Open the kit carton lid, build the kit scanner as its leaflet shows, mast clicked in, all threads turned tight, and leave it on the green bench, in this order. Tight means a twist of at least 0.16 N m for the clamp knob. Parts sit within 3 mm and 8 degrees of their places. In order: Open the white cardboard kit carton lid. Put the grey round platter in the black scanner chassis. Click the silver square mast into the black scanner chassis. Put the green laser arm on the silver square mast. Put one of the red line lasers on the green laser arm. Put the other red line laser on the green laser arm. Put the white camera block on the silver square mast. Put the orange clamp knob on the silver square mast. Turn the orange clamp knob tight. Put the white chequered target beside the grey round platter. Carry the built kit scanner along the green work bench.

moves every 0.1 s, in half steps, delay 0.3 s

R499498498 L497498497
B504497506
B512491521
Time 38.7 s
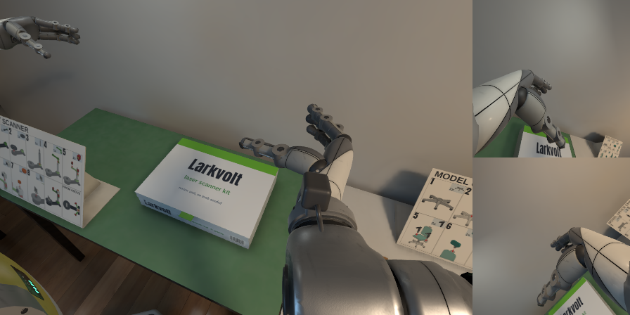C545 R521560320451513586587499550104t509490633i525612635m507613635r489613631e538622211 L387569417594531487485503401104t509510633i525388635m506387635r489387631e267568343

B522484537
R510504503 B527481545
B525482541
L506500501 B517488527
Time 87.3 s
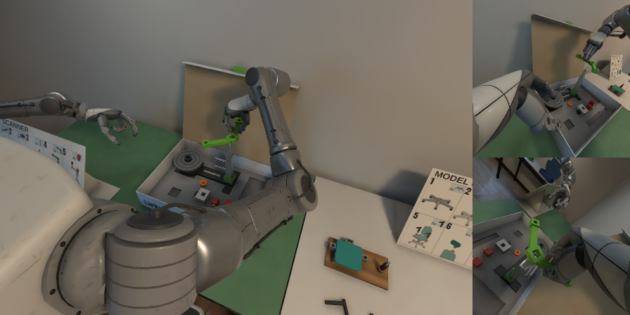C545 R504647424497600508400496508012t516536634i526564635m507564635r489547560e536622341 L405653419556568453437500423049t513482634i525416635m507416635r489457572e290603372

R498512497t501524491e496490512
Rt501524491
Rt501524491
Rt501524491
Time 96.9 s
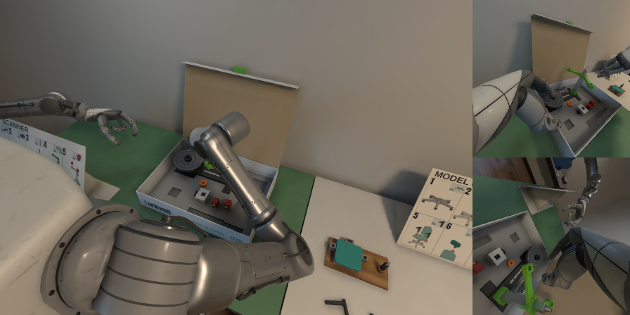C545 R480651395513585551403500525020t514525634i516576635m507547580r489543571e534654303 L405653419556568453437500423049t513482634i525416635m507416635r489457572e290603372

R513568483506504499500t500511498i501491498m500500498r500500498
R512568486506506499500t500499501i500503501m500500501r500500501
R511568484506506499500e473524439
R511566484506504499500i499509502r500500502e472520442
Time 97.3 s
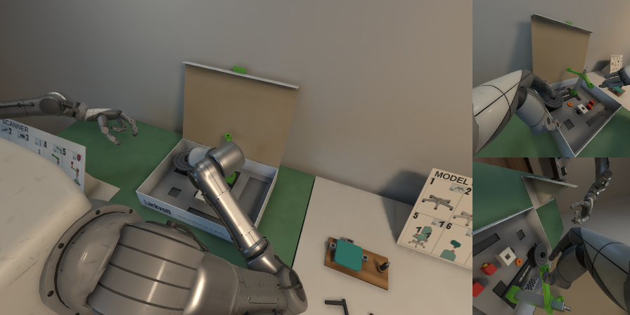C545 R481665390517581555405499531011t515530633i517568634m507547579r489544570e530662287 L405653419556568453437500423049t513482634i525416635m507416635r489457572e290603372

R513566483506504499500e476516444
R513566483506506499500e476514449
R511566484506506499500e476512452
R511562487506504499500e477508458
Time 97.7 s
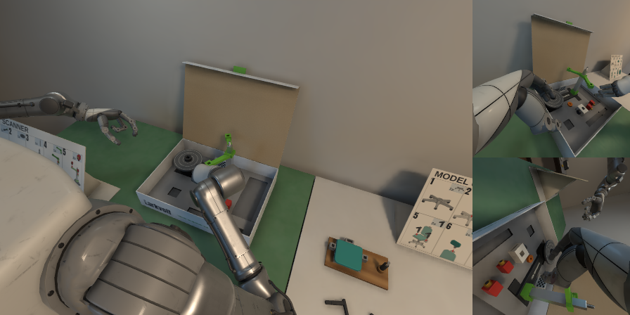C545 R484679387520579558406498534017t515527634i517574636m507547580r489543571e524666274 L405653419556568453437500423049t513482634i525416635m507416635r489457572e290603372

R507552489e482506469
R505540492503502501500
R502520496
hold
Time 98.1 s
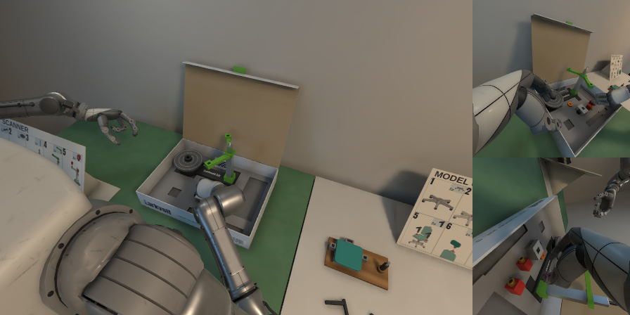C545 R486693385522577560407498537018t515527634i517574636m507547581r489543571e520668265 L405653419556568453437500423049t513482634i525416635m507416635r489457572e290603372

R501498497
hold
R501502497
R502514499
R502528499
R502532499
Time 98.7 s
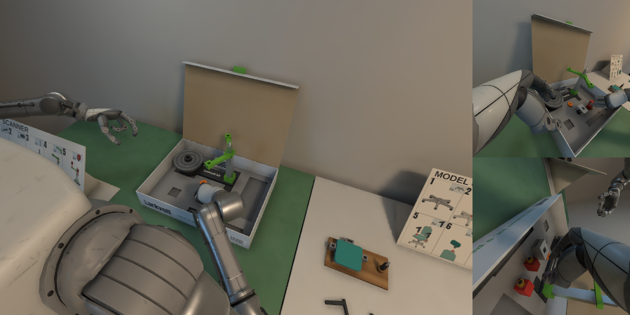C545 R486695385522576560407497538018t515527634i517574636m507547581r489543571e519668263 L405653419556568453437500423049t513482634i525416635m507416635r489457572e290603372

R501530497
R501528497500498500500
R501524497t501503500i500498500
R501512497500500500500t501506500i500494500
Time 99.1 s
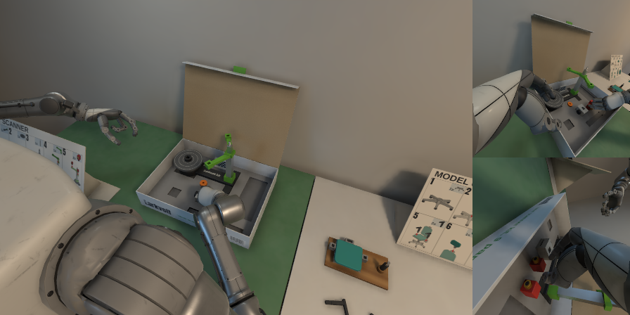C545 R486701385522577560407497538018t515527634i517574636m507547581r489543571e518669263 L405653419556568453437500423049t513482634i525416635m507416635r489457572e290603372

Rt501506500i500491500
Rt501505500i500494500
Rt501504500i501494500
Rt500504499i500495499m500500499
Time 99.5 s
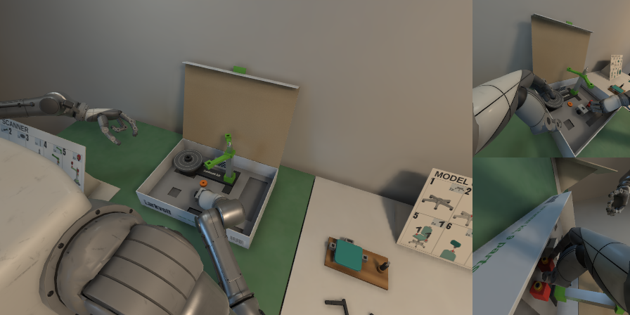C545 R486706385522577560407497537012t515531634i517571636m507547580r489543571e517669263 L405653419556568453437500423049t513482634i525416635m507416635r489457572e290603372

Rt501510497i502488496m500500497r500500497
Rt502517494i503483493m500500496
R501496497t502518494r500500497
R501486497t502518494i503483494m500500497r500500497
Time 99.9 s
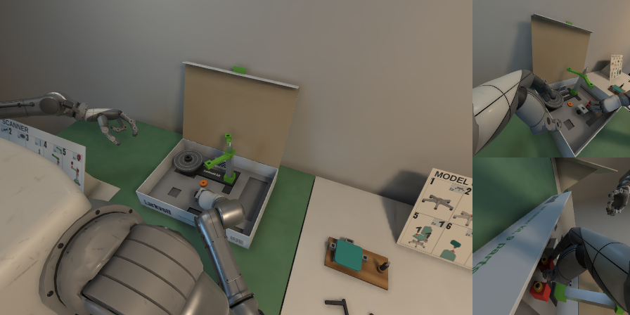C545 R486705385522577560407497537008t516532635i517566636m507547579r489543571e517669263 L405653419556568453437500423049t513482634i525416635m507416635r489457572e290603372

R502470499t502518495i502482494m500500497r500500497
R507452500500502500500t502517495m500500497r500500497e503500510
R515438505500506500500t502517495m500500497r500501497
R525420515500512500500t502518495m500500497r500501497
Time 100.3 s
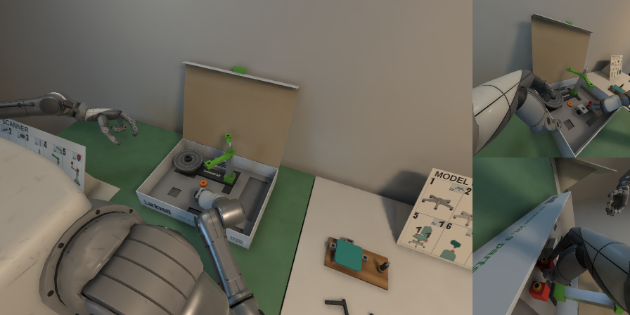C545 R486703385522577560407497537007t516534634i518566635m507547575r489544566e518668263 L405653419556568453437500423049t513482634i525416635m507416635r489457572e290603372

R537406522499516498500t502518495m500500497r500501497
R545398524499518498500t502518494m500500497r500501497
R549396527502520499500t502518494m500500497e516492558
R547396528502520499500t502518494m500501497r500501499e515490563
